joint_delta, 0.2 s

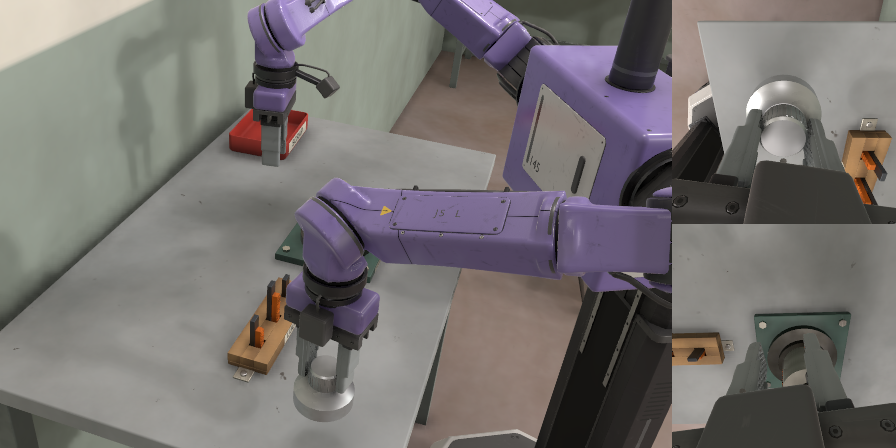R joints 129 37 54 93 -31 -95 93, 529 -190 177, -1 0 -100, -34 -94 0, 36. L joints 129 46 46 99 -40 -86 114, 520 255 116, 0 -1 -100, 77 -64 0, 40. Torso joints 727. Base. Camera 674 861 722, -20 -82 -54, -98 19 7

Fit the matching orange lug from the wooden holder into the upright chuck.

R475391519442524530558500 L501501500500501499500490 B500500500
